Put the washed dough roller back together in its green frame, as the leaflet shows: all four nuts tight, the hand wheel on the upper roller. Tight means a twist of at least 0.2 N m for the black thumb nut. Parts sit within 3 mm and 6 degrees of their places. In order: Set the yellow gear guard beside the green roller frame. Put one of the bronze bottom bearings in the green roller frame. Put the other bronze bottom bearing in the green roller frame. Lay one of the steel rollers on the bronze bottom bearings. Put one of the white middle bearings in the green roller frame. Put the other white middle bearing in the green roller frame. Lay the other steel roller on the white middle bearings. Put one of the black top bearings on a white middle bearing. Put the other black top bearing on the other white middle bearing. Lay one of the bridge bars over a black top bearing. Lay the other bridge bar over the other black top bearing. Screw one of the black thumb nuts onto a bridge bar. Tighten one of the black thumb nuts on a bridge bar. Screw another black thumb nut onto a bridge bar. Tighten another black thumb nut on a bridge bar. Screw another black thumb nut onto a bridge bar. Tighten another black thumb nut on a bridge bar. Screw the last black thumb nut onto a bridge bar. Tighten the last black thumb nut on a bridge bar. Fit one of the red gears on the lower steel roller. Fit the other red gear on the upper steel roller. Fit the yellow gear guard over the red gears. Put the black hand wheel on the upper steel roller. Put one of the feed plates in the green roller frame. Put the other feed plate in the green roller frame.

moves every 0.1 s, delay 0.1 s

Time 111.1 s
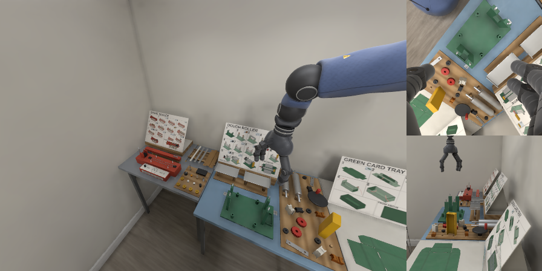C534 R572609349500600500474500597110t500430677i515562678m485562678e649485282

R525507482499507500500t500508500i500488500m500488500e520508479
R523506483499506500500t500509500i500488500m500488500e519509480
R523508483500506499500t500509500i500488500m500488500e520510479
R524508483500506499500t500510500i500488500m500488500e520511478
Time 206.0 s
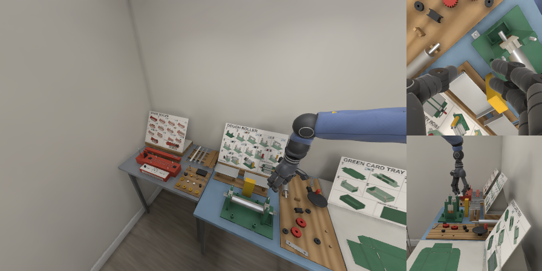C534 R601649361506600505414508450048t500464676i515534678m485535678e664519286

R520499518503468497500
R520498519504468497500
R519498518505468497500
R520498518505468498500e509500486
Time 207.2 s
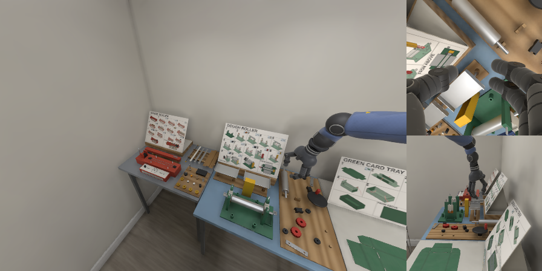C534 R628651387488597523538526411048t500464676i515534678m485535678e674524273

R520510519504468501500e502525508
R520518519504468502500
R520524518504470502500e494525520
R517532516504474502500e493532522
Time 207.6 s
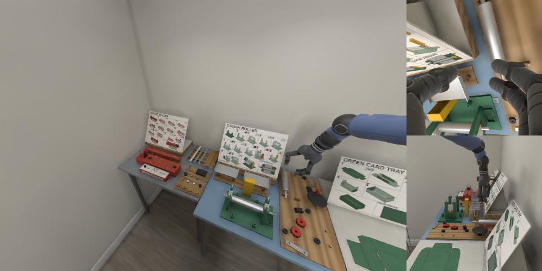C534 R637657395475595519573531440048t500464676i515534678m485535678e672533279

R513539512503480501500e490534525
R507541507502488500500
R502540503501494500500
R499532500501498500500
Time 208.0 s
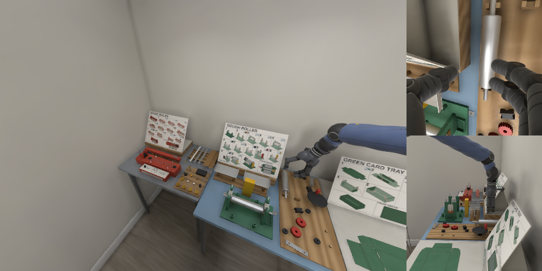C534 R642672400469594514585534461048t500464676i515534678m485535678e669542285

R499524498
R499511499501500499500
R499503499
hold
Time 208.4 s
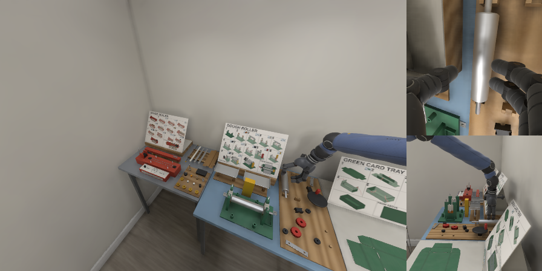C534 R642683400468594514586535463048t500464676i515534678m485535678e668549288

hold
R499508499
R499518499500501500500
R498524499
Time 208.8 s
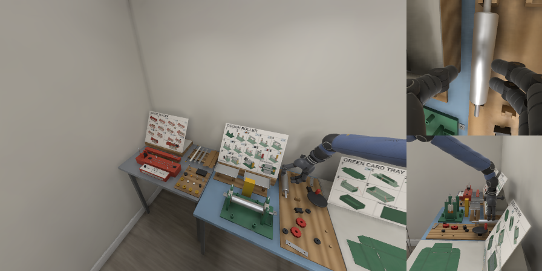C534 R643687400469594514586534463048t500464676i515534678m485535678e668551289

R498523499
R498518499
R499512499
R498505499
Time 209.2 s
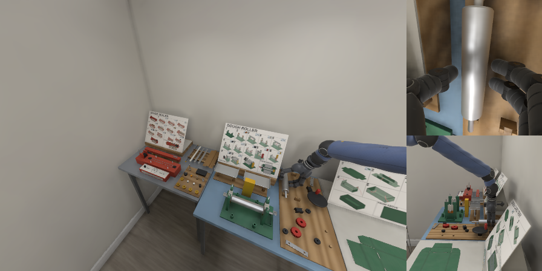C534 R642695400468594514586535462048t500464676i515534678m485535678e667556290

hold
hold
hold
Rt500504500i500495500m500495500
R499499499
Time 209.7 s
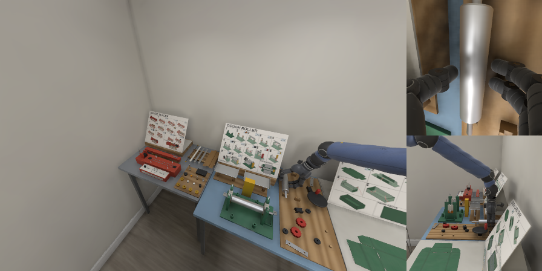C534 R642696400469594514586534462047t500464676i515534678m485534678e667557290

Rt500504500i500495500m500495500
Rt500499500i500495500m500495500
Rt500499500i500495500m500495500
Ri500495500m500495500
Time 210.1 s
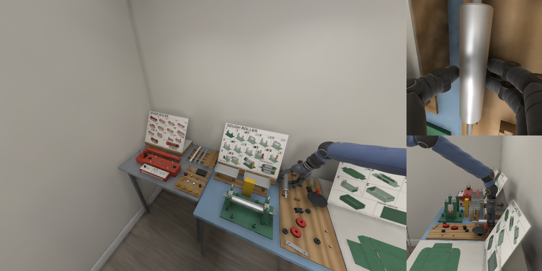C534 R642696400469594514586535462039t500466676i515528678m485528678e667557290

Ri500499500m500499500
Rt500508498i500495498m500495498
Rt500517495i500489496m500489496
Rt500523492i500484494m500484494
Rt500521493i500484495m500484495
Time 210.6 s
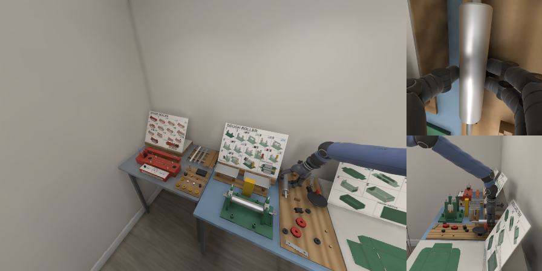C534 R642697400469594514586534462034t500469676i515525677m485525677e667557290

Rt500521493i500483495m500483495
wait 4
R499493500
R499484500
R499477500
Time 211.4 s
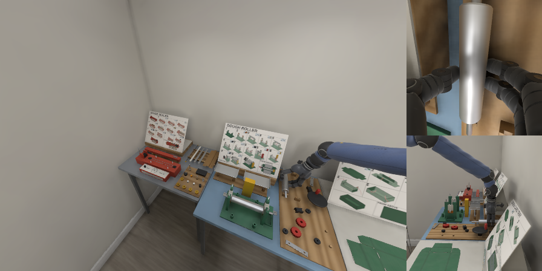C534 R642696399469594514586534462034t500469676i515525678m485525678e667557290

R499473499
R499478498
R499486500
R499494500
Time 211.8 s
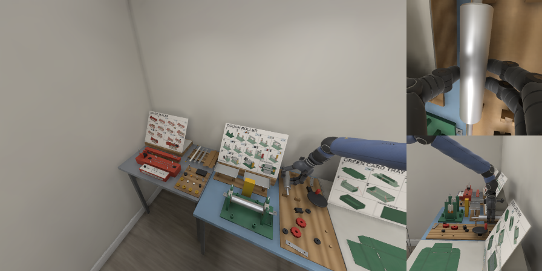C534 R642688399469594514586534462033t500469676i515526678m485526678e668552288

hold
hold
R499483499
R499468499
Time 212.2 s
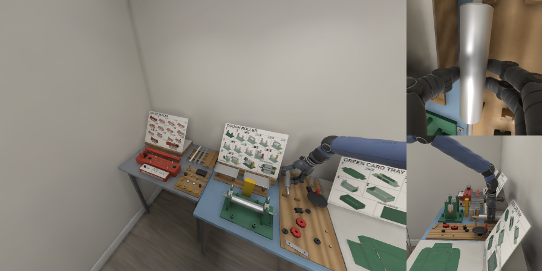C534 R642687399469594514586534462033t500469676i515526678m485526678e668552288

R498453499
R495446497500502500500
R488444495499505500500
R481448490498509500500e505475486
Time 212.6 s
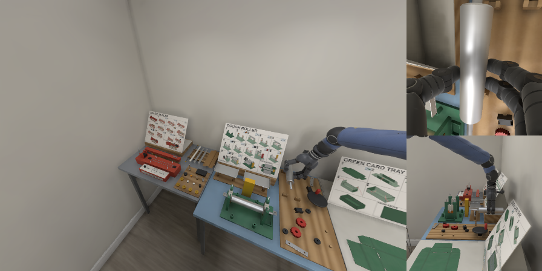C534 R642671399469594515586534461033t500470676i515526678m485526678e670542283

R472455484498515500500e507481483
R463463480497520501500e509489481
R456475475496523501500e509496483
R452484474496525500500e506500489
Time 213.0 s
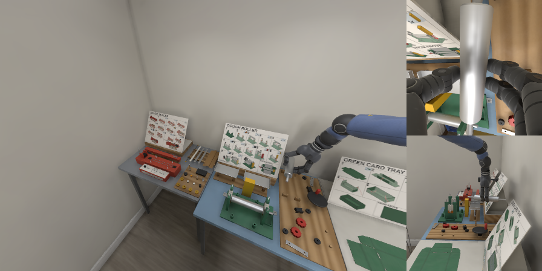C534 R628652392473594519573533439033t500470676i515526678m485526678e675532273

R451492474496525500500e501502498
R449495474495526500500e498502504
R451496473494526499500t500519494i500482493m500482493e494501511
R450496473494525499500e490498517
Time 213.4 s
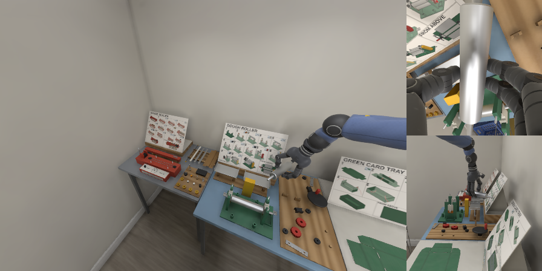C534 R611650382481596522548528417033t500470676i515526678m485526678e676532272

R450497473493525499500e485496524
R451497474492525498500e480497531
R451498474492525498500e475496535
R450497474491526498500e471494538
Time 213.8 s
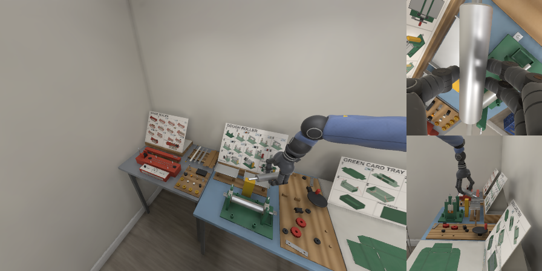C534 R588650369493598517509518402033t500469676i515525678m485525678e667530286

R450497474490525498500e468497540
R452500475490524498500e467500539
R457510477491521498500e469508536
R466520482492517499500e471508531
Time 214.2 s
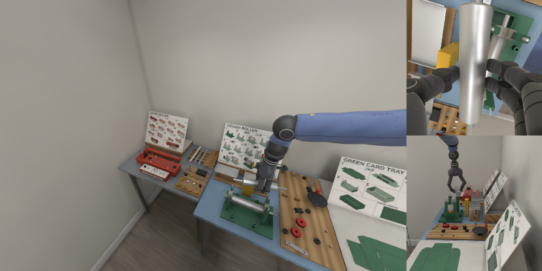C534 R570651359500600507477507403033t500469676i515525678m485525678e656529299

R479524488494511500500e477501522
R491520495e486500512
R498511498
R499501499500500500500
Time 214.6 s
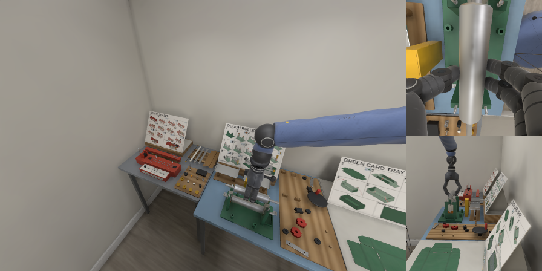C534 R561662353502600499460500408033t500469676i515525678m485525678e647531309

hold
hold
R498501500
R499506500
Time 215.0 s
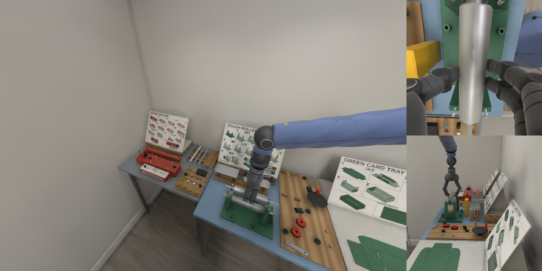C534 R561662353501600499460500408033t500469676i515525678m485525678e646531309

R499508499
R498507499501500499500
R498505499
R498504499
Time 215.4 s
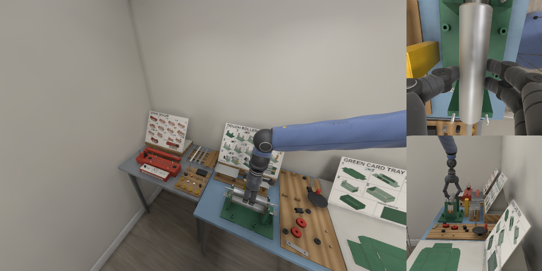C534 R561666353502600500460500408033t500469676i515525678m485525678e646534310

R498504499
R499504499
R499505500
R499506500
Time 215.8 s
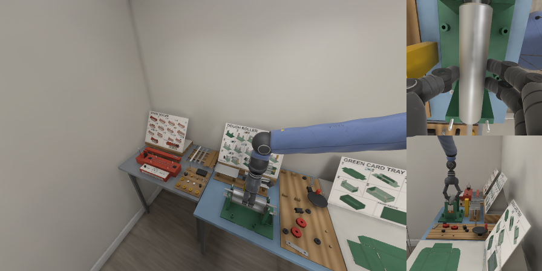C534 R561669353502600500460501408033t500469676i515525678m485525678e646536311

R498507499
R498506499
R498503500
hold
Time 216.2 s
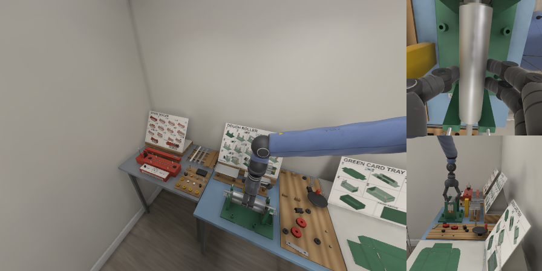C534 R561674353502600500460501408033t500469676i515525678m485525678e645539312

hold
R499500499t500516495i500487496m500487496
Rt500505499i500496499m500496499
Rt500499500i500501500m500501500
Rt500498500i500502500m500502500
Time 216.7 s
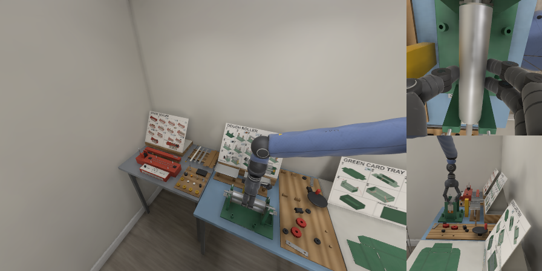C534 R561674354502600500460501408035t500468676i515525678m485526678e646540312

Rt500497500i500503500m500503500
Rt500497500i500503500m500503500
hold
Rt500501500i500505500m500504500
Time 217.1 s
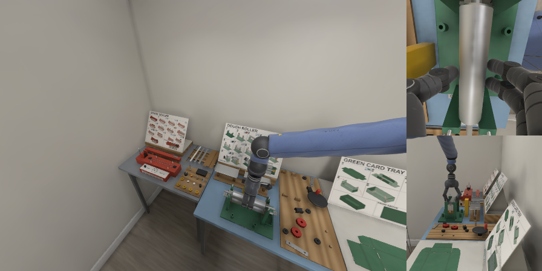C534 R561674354502600500460501408042t500464676i515529678m485529678e646540312

Rm500504500
Rt500501500
R499496500
R499486500e501489497
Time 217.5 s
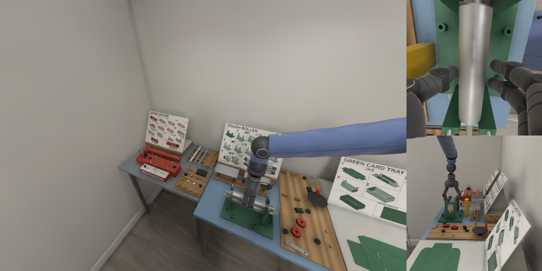C534 R561674354502600500460501408045t500465676i515533678m485533678e646540312

R499474499
R500462499
R505459499
R522472500499498500500
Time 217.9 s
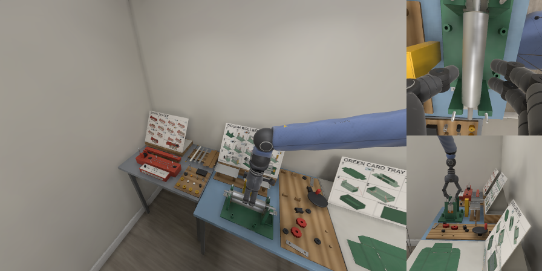C534 R561662353502600501460501408045t500465676i515533678m485533678e646532310

R540488500499495500500e526491472
R550499499500494500500e530497468
R552502499500495500500e530500467
R551503498500495500500e528501467
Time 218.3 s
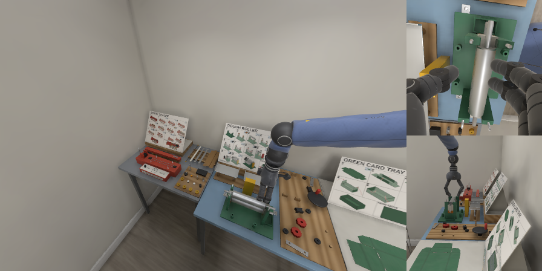C534 R582658354502600500467501405045t500465676i515533678m485533678e659527295

R551502498500494500500
R551502499500494500500
R551503499500495500500
R551504499500495500500e520502470
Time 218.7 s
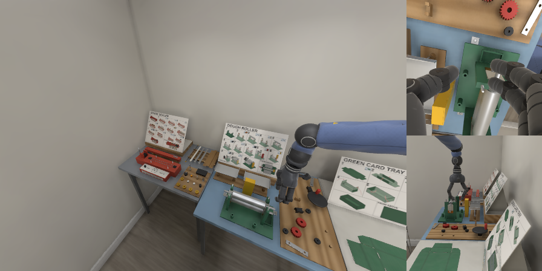C534 R602659353501600500475500403045t500465676i515533678m485533678e668527285

R551503499501494500500
R550505498501494499500
R548510498500495499500
R543520499500496499500
